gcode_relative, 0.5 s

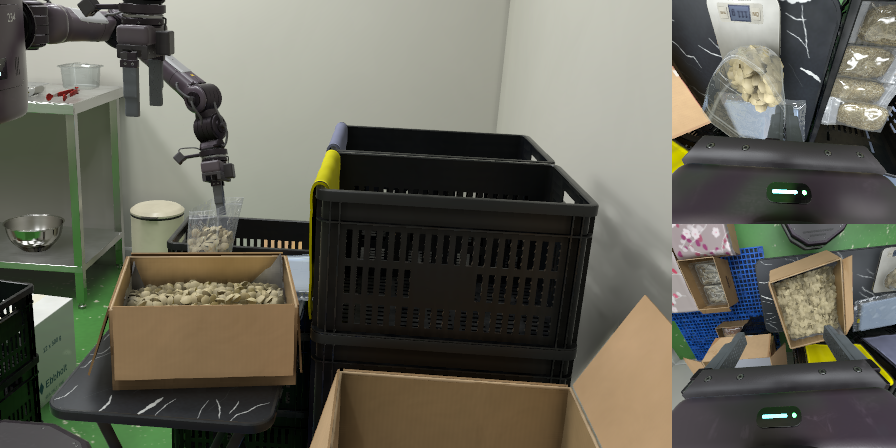R 496 -267 1182, 0 0 -100, 0 100 0, 110. L 486 353 832, 19 -29 -94, 3 96 -29, 1. Camera 867 -1447 1360, -5 96 -29, 100 6 4

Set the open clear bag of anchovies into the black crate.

T2 G91 G1 X-0.9 Y-18.7 Z39.0 A8.4 B-0.5 C2.6 S2.5
